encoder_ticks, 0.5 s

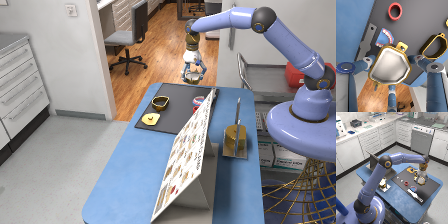R joints -4 43 -32 73 22 69 -24, 599 -147 145, 1 -1 -100, 100 -9 1, 76, tips 0 -47 146, 40 24 146, -39 23 146. Torso joints 570. Base. Camera 438 1064 779, 19 -80 -57, -98 -21 -4
2007,2538,1685,2878,2302,2836,1777,76,0,-47,146,40,24,146,-39,23,146,570,0,0,2048

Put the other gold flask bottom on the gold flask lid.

1805,2342,1633,3096,2230,2812,1872,62,0,-19,139,6,4,133,-6,3,134,570,0,0,2048
